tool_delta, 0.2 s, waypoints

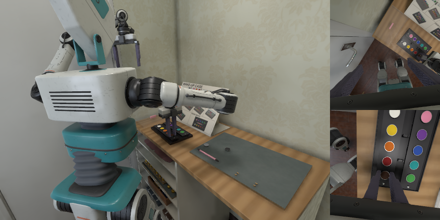R 10 438 821, 0 100 0, 87 0 49, 25. L -227 44 997, 0 100 0, 97 0 -25, 128. Base. Camera 480, -2 33 94, 100 7 0

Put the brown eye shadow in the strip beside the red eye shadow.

R500500504500501499491 L499499500500500500500 B500500500
